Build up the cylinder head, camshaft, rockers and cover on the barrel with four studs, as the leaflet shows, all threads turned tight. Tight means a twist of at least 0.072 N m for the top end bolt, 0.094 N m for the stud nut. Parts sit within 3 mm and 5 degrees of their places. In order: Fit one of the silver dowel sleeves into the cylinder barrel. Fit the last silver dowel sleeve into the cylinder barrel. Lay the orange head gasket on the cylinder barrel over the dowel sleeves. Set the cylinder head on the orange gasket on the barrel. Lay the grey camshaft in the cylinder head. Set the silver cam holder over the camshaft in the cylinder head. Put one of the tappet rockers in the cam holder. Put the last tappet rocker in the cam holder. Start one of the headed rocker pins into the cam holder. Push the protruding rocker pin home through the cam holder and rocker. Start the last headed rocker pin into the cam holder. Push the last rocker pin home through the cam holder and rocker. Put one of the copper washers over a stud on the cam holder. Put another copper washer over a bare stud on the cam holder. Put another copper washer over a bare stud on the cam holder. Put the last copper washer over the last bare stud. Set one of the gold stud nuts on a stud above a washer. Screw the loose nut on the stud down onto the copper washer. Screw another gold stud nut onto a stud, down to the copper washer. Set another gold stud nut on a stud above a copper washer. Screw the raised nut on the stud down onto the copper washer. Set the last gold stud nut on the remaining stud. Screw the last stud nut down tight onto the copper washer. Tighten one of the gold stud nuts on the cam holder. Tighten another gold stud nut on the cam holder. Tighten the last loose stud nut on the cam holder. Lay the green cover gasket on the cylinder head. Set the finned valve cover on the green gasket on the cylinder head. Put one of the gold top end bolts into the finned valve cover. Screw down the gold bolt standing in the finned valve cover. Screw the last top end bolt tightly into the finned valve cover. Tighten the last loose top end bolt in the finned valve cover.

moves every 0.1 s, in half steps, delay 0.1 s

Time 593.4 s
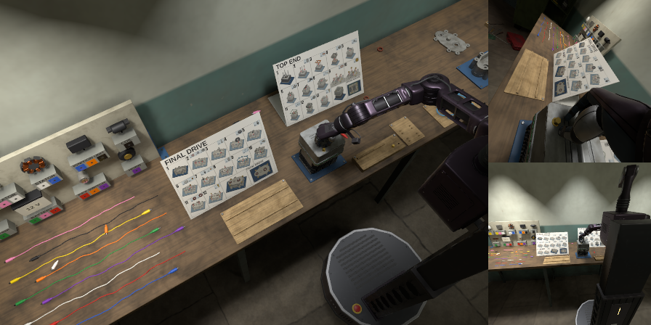C562 R561800429501600500400501503005t513527605i513551605m505537563r491534555l482533550e648747448

R513498464
R523500479t508504499
R526500502t503502499
R518500522
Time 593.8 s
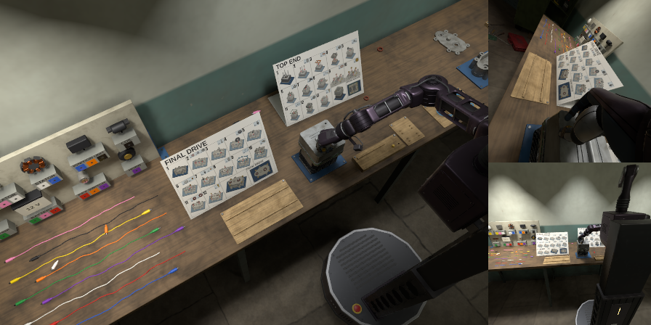C562 R563800422501600500400500503006t512526605i513552605m505537563r491534555l482533550e648748448

R505500536t499500500
R488500538
R475502526
R473500496
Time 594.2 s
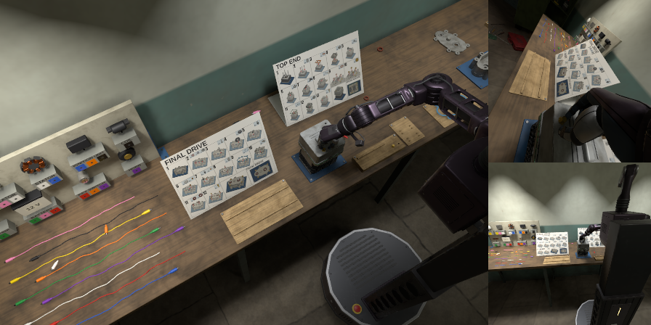C562 R564800428501600500400501503006t513527604i513554606m505537563r491534555l482533550e650747449

R481498467
R496498457
R512498462
R523500479t508503500
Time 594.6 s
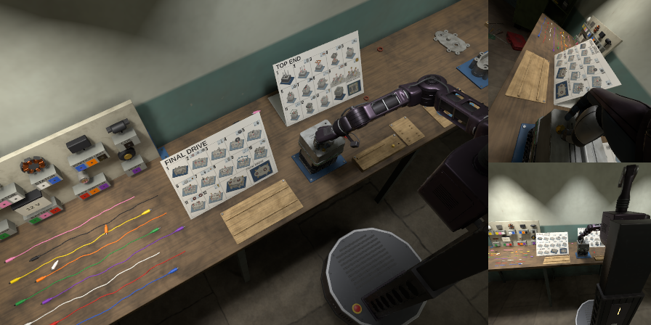C562 R561800425501600500400501503008t506524604i513552605m505537563r491534555l482533550e646747448

R526502502t504502500e523498511
R518500522t501501500e522490511
R505500536e513488509
R489500535t499500500
